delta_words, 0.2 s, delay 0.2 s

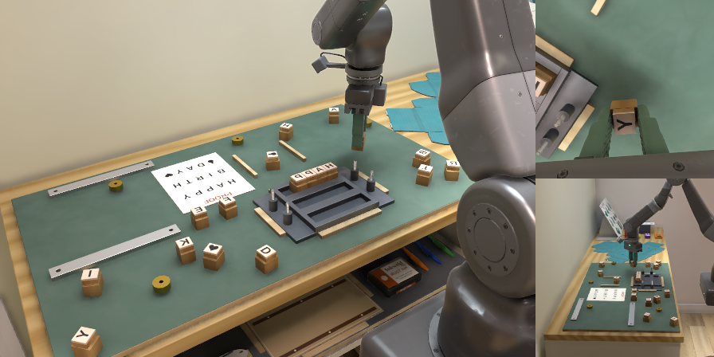R 171 455 892, 0 100 0, 32 0 95, 26. Base. Camera 528, -2 52 85, 100 3 0

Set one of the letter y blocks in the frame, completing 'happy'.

R left 34 up 31 near 29 cw 34 close 26 B500500500
